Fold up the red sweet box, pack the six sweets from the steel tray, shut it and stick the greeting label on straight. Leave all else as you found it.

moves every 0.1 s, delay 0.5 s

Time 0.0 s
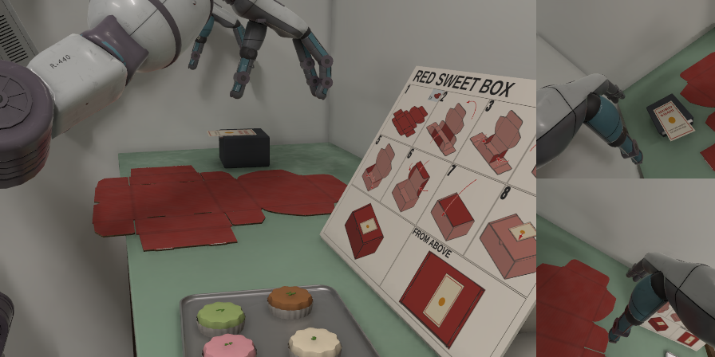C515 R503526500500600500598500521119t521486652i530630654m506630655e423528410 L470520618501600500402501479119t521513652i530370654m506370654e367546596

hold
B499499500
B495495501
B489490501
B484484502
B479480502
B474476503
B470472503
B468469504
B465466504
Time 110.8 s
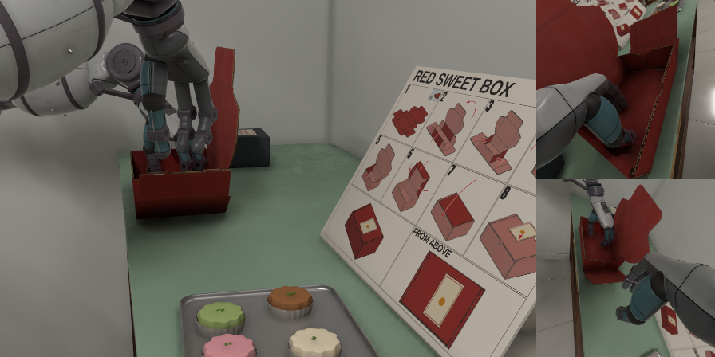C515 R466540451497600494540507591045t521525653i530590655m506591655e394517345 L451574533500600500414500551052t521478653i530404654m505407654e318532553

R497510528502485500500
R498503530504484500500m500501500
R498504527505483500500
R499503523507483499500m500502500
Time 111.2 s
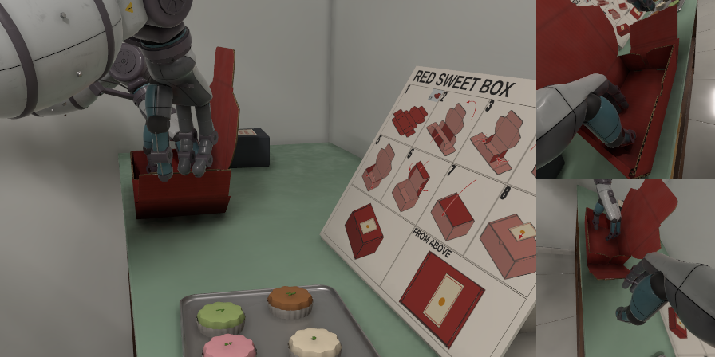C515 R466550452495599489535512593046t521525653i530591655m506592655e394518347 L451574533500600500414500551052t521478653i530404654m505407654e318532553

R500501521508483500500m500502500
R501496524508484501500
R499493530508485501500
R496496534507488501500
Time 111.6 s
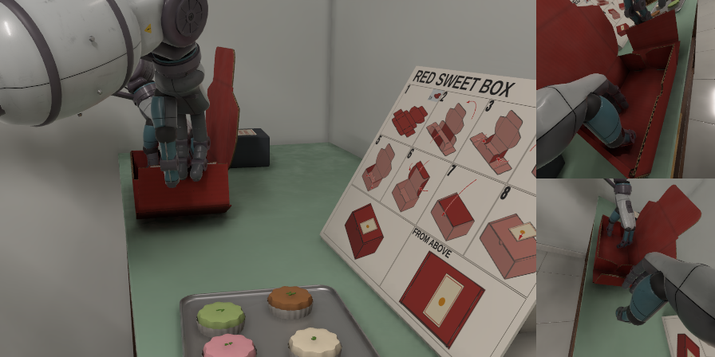C515 R465553463498600492514508599045t521525653i529591655m506590655e396518355 L451574533500600500414500551052t521478653i530405654m505407654e318532553

R495499534507492501500
R495505532506496501500
R495511529505498501500
R495515526
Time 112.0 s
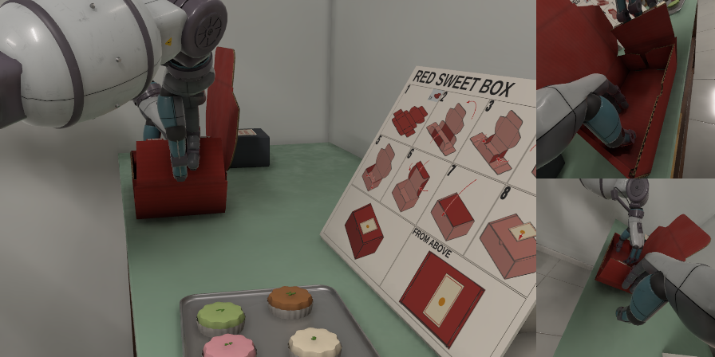C515 R464552473499600503490496599046t521525653i530591655m506592655e399518362 L451574533500600500414500551052t521478653i530405654m505407654e318532553

R496519522500500500500i500502500
R498523517495501499500i500504500m500499500
R499524512490501498500i500505500
R500515506
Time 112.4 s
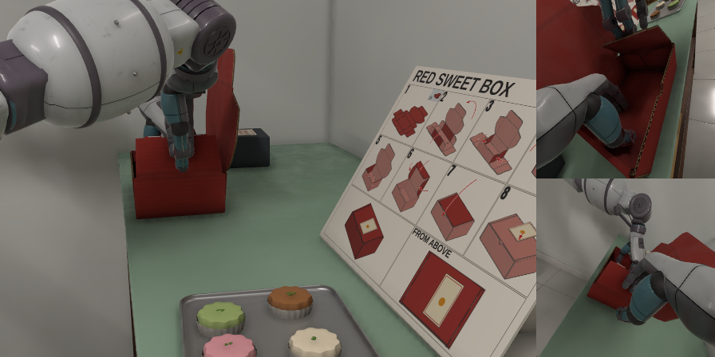C515 R461552487497599513479487597046t521525653i530591655m506591654e400519372 L451574533500600500414500551052t521478653i530405654m506407654e318532553

R501508502497500499500i501500500
Ri500499500
Rm500501500
hold
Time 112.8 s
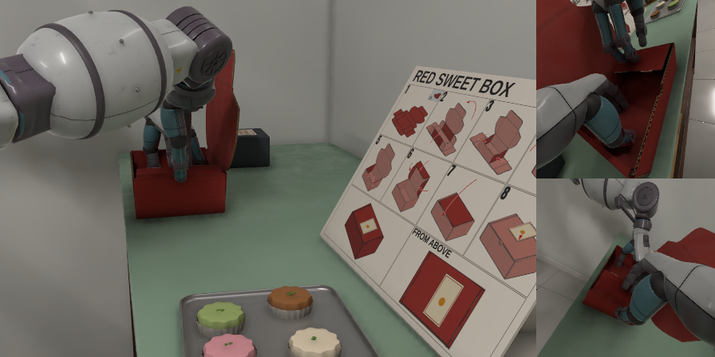C515 R459559495498599510479490597045t521525653i530591654m506591654e399521380 L451574533500600500414500551052t521478653i530404654m506407654e318532553

Rm500501501
hold
R501503501498500500500t500501500i500499500m500500501
R500509503492500499500
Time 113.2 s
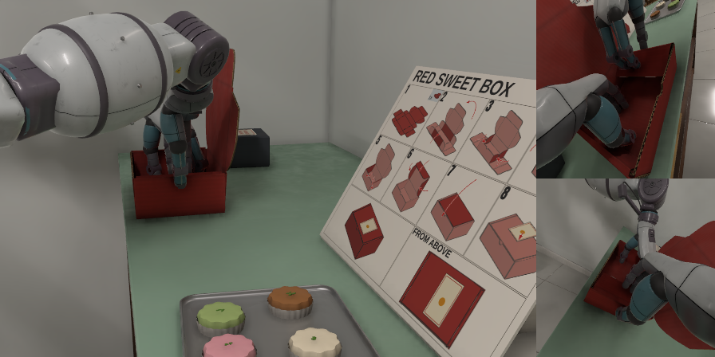C515 R459561496499600505479495598046t521525653i530592654m506591654e400520382 L451574533500600500414500551052t521478653i530404654m506407654e318532553

R498516505486500498500t500507499i500496499m500497499
R498519504487500498500t501514498i500491499m500495499
R500519501492500499500t501509498i500495499m500496499
R501519499t501508499i500497500
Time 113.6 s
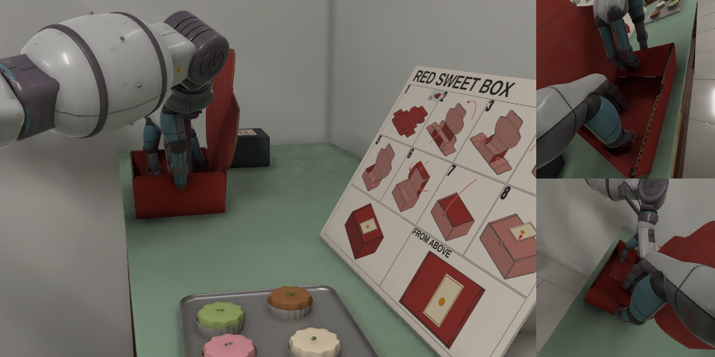C515 R459561495499600505479495598046t521525653i530592654m506592655e400520382 L451574533500600500414500551052t521478653i530404654m506407654e318532553

R502518500t501508499i500498500m500497500
R503515500i500497500
R503511500499500500500t500509499i500495500m500496500
R504508500t500510498i500495499m500496499
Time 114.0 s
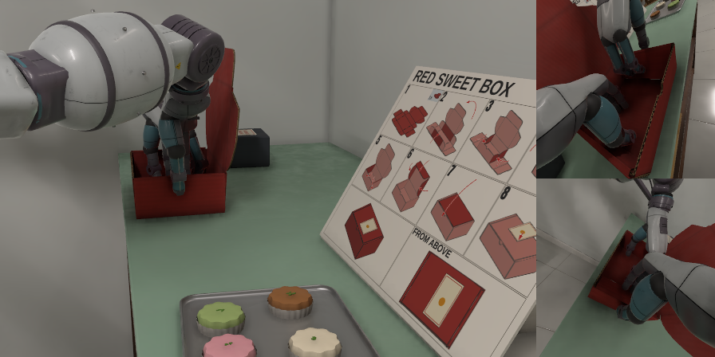C515 R458567496502599489479511597036t521530652i530585654m506588654e402517386 L451574533500600500414500551052t521478653i530404654m506407654e318532553

R505506499499500500500t500511498i500495499m500496499
Rt500512498i500494499m500496500
R504505499t500512497m500496499
R505505498t500513497i500492498m500494499
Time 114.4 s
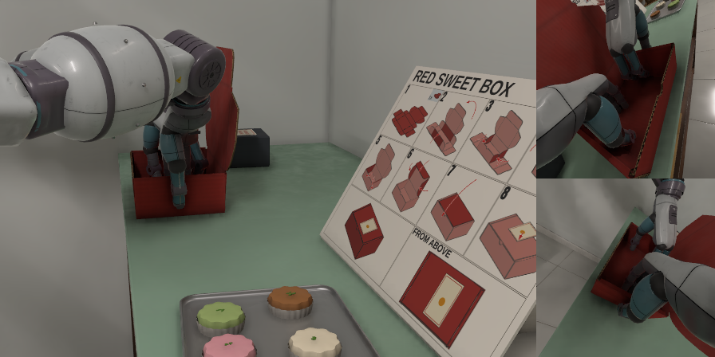C515 R458573495502599488479513597030t522534652i530582653m506585654e401518387 L451574533500600500414500551052t521478653i530404654m505407654e318532553

R505505497t500514496i500490497 Lt500498500
Rt500515496m500493498
R505505497
Rt500516496i499489498
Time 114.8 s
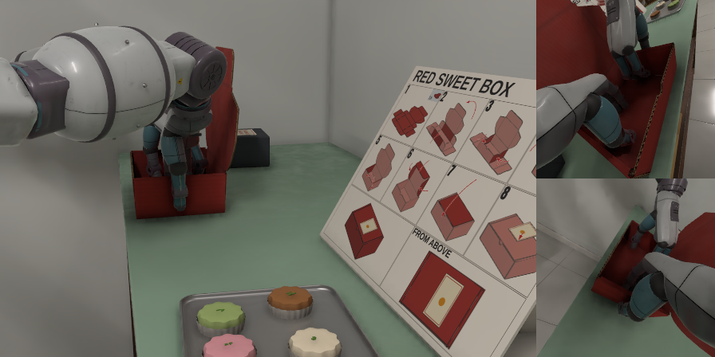C515 R459573494502599487479514597025t522537652i530581654m506583654e402518388 L451574533501600500414501551052t521478653i530404654m505407654e318532553

Lt500497500
Rt500515495i499488497m500493498 Li500503500
Rt500517495i499486496m500491498
Rt500518494
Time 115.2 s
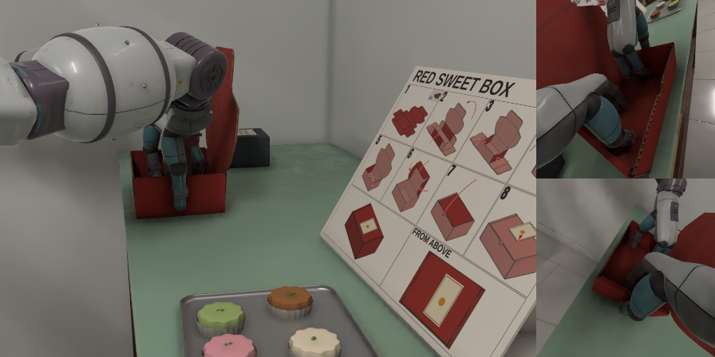C515 R459573494502599487479513597023t523538652i530580653m506582654e402518387 L451574533501600500414501551052t521478653i530404654m505406654e318532553

Rt500519494i500487496m501492498
hold
Ri500489496
Rt499516495m500497499
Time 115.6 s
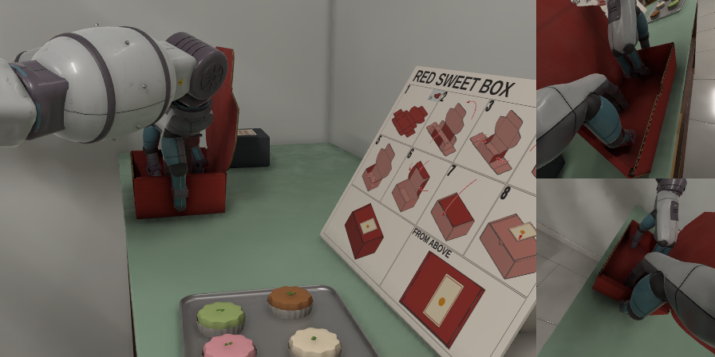C515 R459573493502599487479513597018t523541652i530578654m506580653e402518387 L451574533501600500414501551052t521478653i530404654m505406654e318532553

R502503503t499512496i500493498 Lt500498500i500502500
R502503504t500504499i500498500m500499500
R502504505t500500499i500501500m500501500
R501504505500500500500t500500499
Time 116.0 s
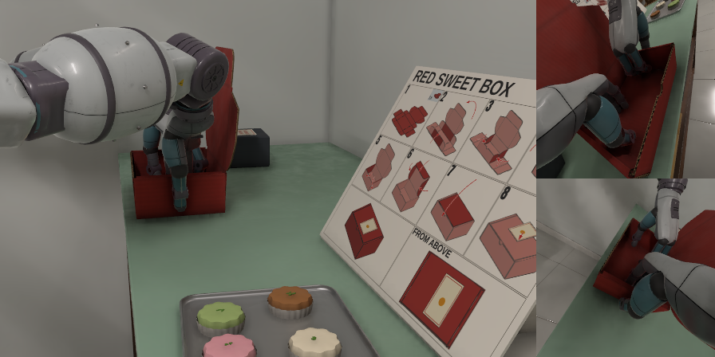C515 R460574492502599486479514597006t523546651i530571652m506573652e402518386 L451574533500600500414500551052t521478653i530405654m505407654e318532553

R501504505t500501499i500502500m500502500
Rt500501500i500502500m500502500
Rt500500499i500503500m500504500
Rt498495501i500506502m499502502
Rt498496502i500503503m499499503
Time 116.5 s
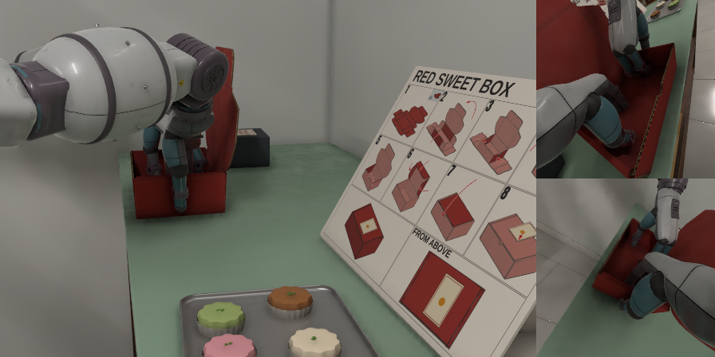C515 R460574493502599486479514597009t523543651i530571652m506573652e402518387 L451574533500600500414500551052t521478653i530405654m505407654e318532553

Rt498496502i500501502m500498502
Ri500497500m500495500
Rt500499500i500495500m500494499
Ri500495500m500494500
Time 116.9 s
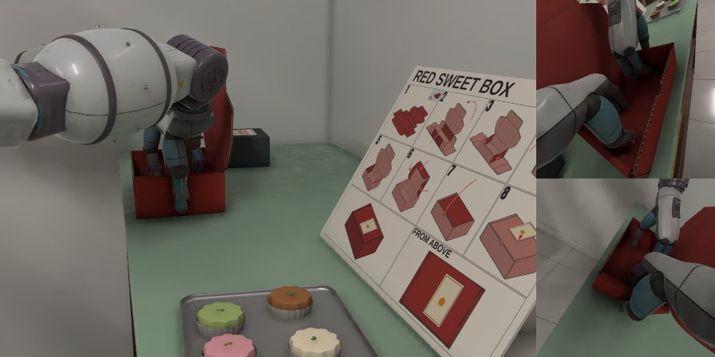C515 R460574493503599486479514597015t523540651i530574652m506577652e402518387 L451574533500600500414500551052t521478653i530405654m505407654e318532553

Ri500495500m500495500
Ri500495500m500495500
Ri500495500m500499500
Ri500495500
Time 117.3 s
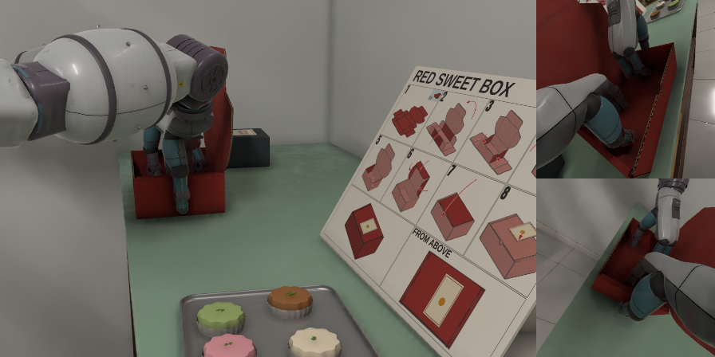C515 R460574494503599486479514597019t521535653i530575654m506573655e402518388 L451574533500600500414500551052t521478653i530405654m505407654e318532553

Rt501507499i500497499m500497499
Rt501516496i499493496m501494497
Rt502523493i499488494m501491496
Rt502523492i499487493m501491495
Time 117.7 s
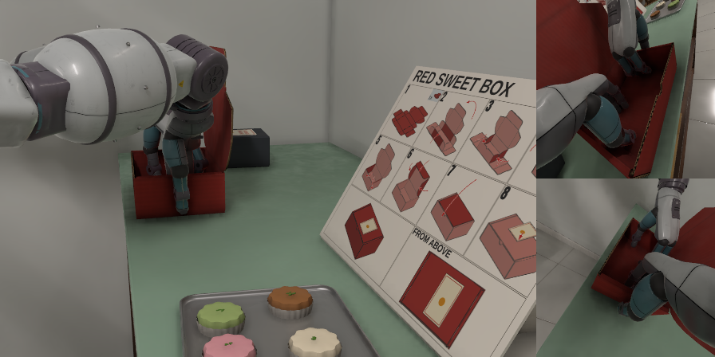C515 R460574494503599486479514597013t521535653i530569655m506568655e402518387 L451574533500600500414500551052t521478653i530405654m505407654e318532553

Ri500486494m500490495
Rt502522493
R501501500
Rm501490496
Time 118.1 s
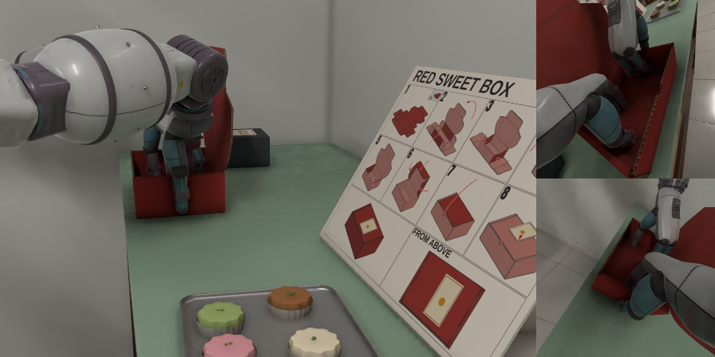C515 R460574494503599486479514597006t522540652i529565654m506567654e402518387 L451574533500600500414500551052t521478653i530405654m505407654e318532553

R502501500
hold
R502501499
hold
R502500499
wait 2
R502500499
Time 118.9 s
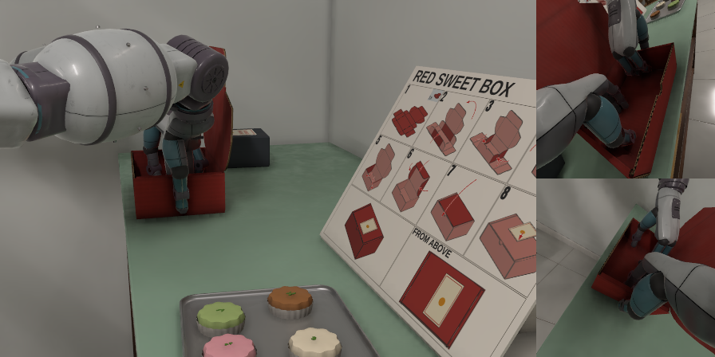C515 R460574493503599487479514597005t522541652i530565654m506567655e402518387 L451574533500600500414500551052t521478653i530405654m506407654e318532553

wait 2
Rt501511497i499493497m501494497
R502501499t500499500i500499500m500499500
Ri500501500m500501500
hold
Rt500500499i500500499m500500499
Rt500499500i500500499m500500499
Rt500497500i500502499m500502499
hold
Rt500499500m500502500
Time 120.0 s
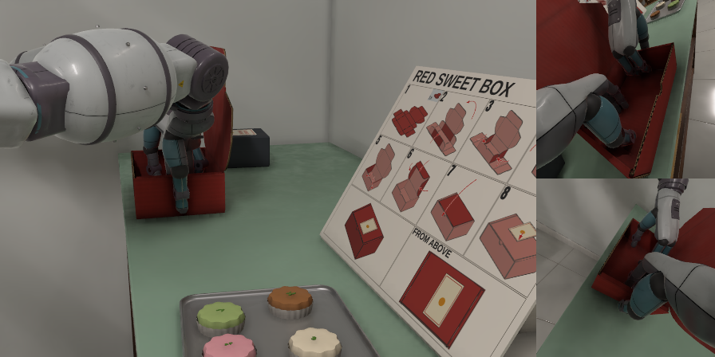C515 R460574493503599487479514597008t522540653i530567654m506569656e402518387 L451574533500600500414500551052t521478653i530405654m506407654e318532553

R501502500t500501500m500501500
Rt500502500
R501503501t500503500i500499500m500499500
R502503501t500497501i500508501m500506500
R502502499502500500500i500512501m500509500
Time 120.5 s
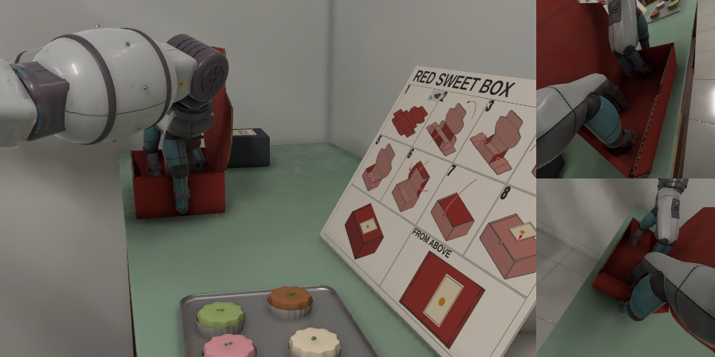C515 R460574493503599486479514597013t522538652i531570653m506572655e402518387 L451574533500600500414500551052t521478653i530405654m506407654e318532553

R502501499503500501500t500496501i499510501
R502502498503500501500i499504500
R502502499503500501500
R501502498503500501500i500499500
hold
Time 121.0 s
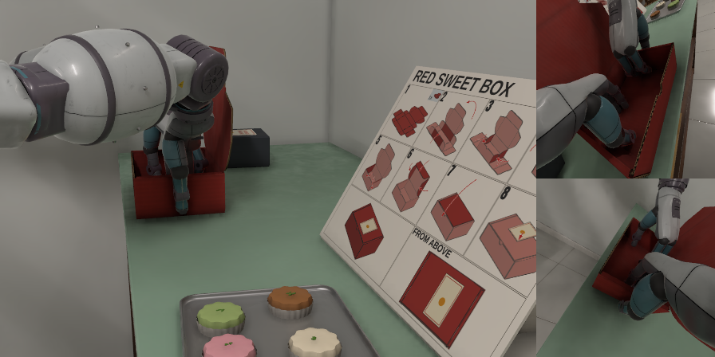C515 R460574493503599486479514597014t522539652i531572654m506574655e401518387 L451574533500600500414500551052t521478653i530405654m506407654e318532553

R502501500
hold
hold
hold
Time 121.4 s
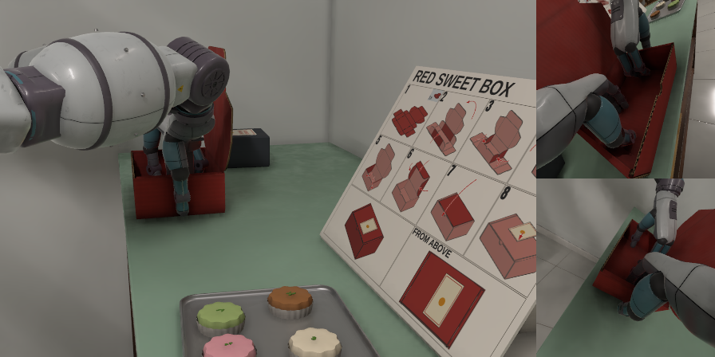C515 R460574492502600491479509597026t521535653i530582654m505581655e400520385 L451574533500600500414500551052t521478653i530405654m505407654e318532553

R502484500502500501500
R502467499504500501500
R502460497505500501500
R501466495504500501500
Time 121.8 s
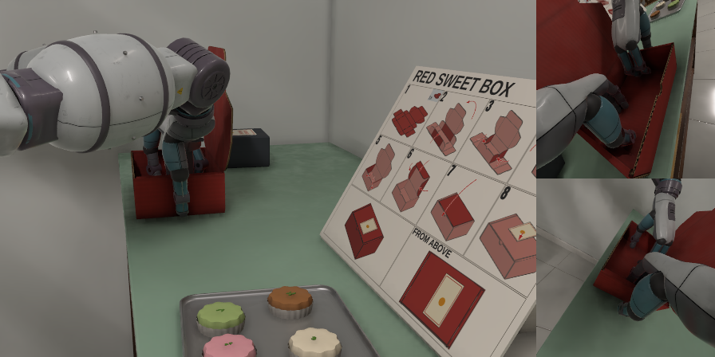C515 R460574491501600493479508598026t521535653i530581655m505581655e400520384 L451574533500600500414500551052t521478653i530405654m505407654e318532553

R502477491
R501490490501500501500
R501504493
R502512498
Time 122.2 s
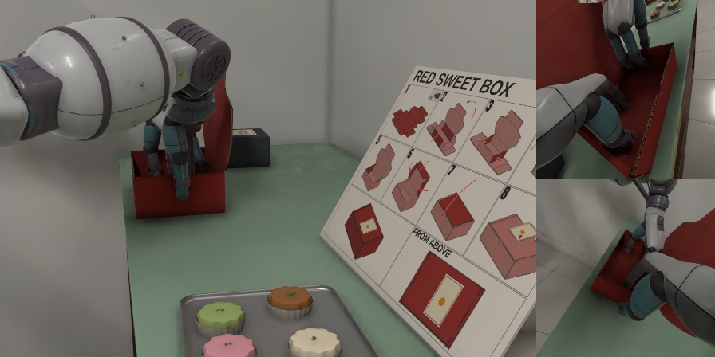C515 R460564491501600497479503598026t521535653i530581655m506581655e401519382 L451574533500600500414500551052t521478653i530405654m506407654e318532553

R502514501
R501514501m500501500
R501514500m500502501
R502514499m500504503 Lt500498500
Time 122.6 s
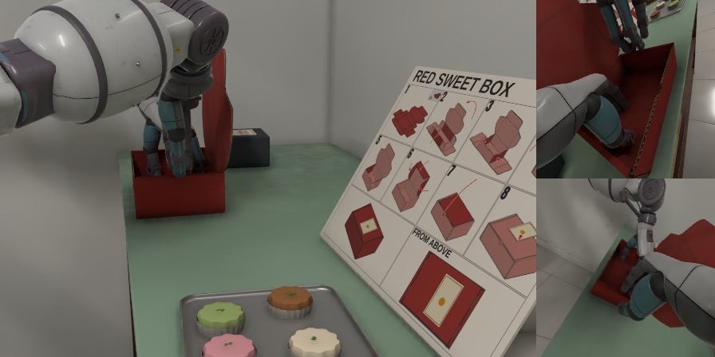C515 R460556487501600500479500598026t521535653i530581655m506581655e402518377 L451574533500600500414500551052t521478653i530405654m505407654e318532553

Ri500502501 Lt500497500
Ri500503501m500505504
Rm500506504 Li500503500
Rm500507505
